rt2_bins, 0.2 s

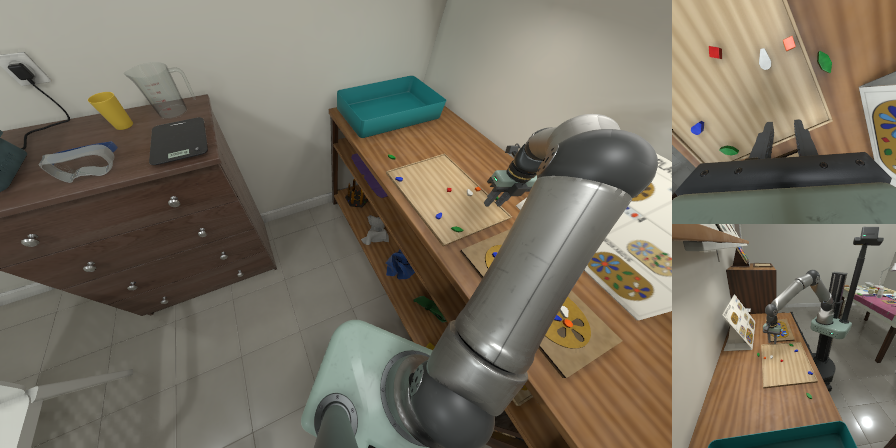R 642 -127 69, -1 0 -100, 39 -92 0, 29. Base. Camera -1 177 641, 52 21 -82, 38 -93 0

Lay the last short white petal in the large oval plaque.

0 159 151 121 128 127 134 188 128 128 128
